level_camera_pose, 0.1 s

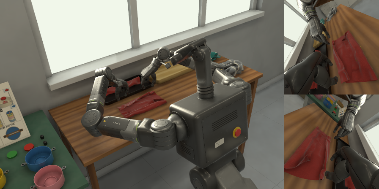R -16 861 1397, -3 100 7, -93 0 -36, 25, tips 15 20 124, 15 75 126, 6 44 74, -10 40 66, -21 39 59. L -169 860 1295, -6 100 6, -68 0 -73, 25, tips 14 -19 125, 15 -75 125, 6 -44 74, -10 -40 66, -21 -39 59. Base. Camera 937, -3 55 83, 100 6 0
R496715599497600507407500464025t500500500i500500500m500500500r500500500l500500500 L458715574494600506432500427025t500500500i500500500m500500500r500500500l500500500 B500500500

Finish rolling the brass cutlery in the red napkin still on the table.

R495715600495599511407500463025 L458715575492599509432501427026
